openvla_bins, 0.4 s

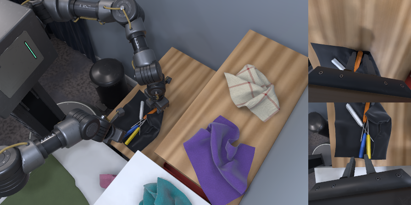R -144 126 1037, 21 19 96, 88 38 -27, 27. L 13 27 1145, 3 47 88, 64 67 -37, 22. Base. Camera 1842, -3 -47 -88

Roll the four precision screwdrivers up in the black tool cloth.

128 128 128 128 128 128 63 128 128 128 128 128 128 43 128 128 128
